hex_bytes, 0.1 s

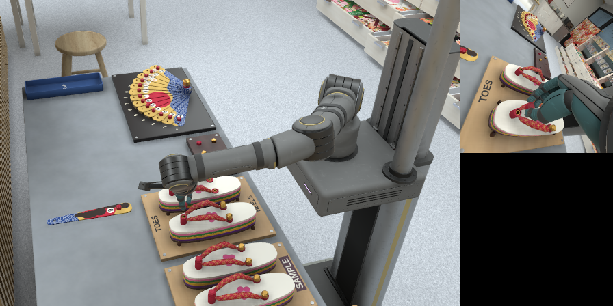R -72 877 967, 0 100 2, 20 -2 98, 9, tips 12 28 105, 21 50 105, 6 51 105. Base. Camera 984, 3 60 80, 100 -5 0

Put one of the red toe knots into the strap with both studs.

800800800800800800FFF800800800800800800800800800800800800
